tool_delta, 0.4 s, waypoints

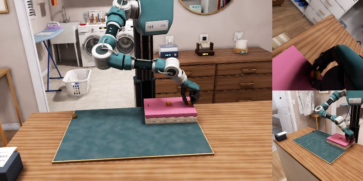R 242 532 1088, 0 100 1, 96 0 27, 15, tips 14 31 124, 24 61 126, 5 62 125, -10 43 56, -22 42 51. Base. Camera 1495, -2 39 92, 100 4 0

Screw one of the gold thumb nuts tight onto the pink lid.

R501500499499499585485t504518494i498489496m500491496r499500501l501499500 B500500500
